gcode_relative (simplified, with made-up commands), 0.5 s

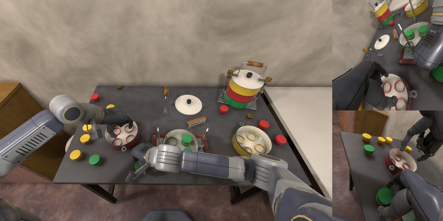R 329 105 813, -12 13 -98, 77 64 -1, 34, tips 15 13 124, 15 81 125, 6 44 74, -10 40 66, -21 39 60. L 440 179 892, -1 0 -100, -64 77 0, 35, tips 15 -12 124, 15 -81 125, 6 -44 74, -10 -40 66, -22 -40 59. Base. Head 0 50. Camera 110 1 1416, 64 0 -77, 0 -100 0

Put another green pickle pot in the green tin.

T1 G91 G1 X0.0 Y-0.2 Z-1.0 A0.0 B0.0 C0.0 S24.7
T1 M100 (thumb) 0.0 6.7 0.0
T1 M100 (index) -0.1 -8.2 0.1
T2 G91 G1 X-17.1 Y23.2 Z-8.0 A4.1 B-1.9 C11.3 S35.1
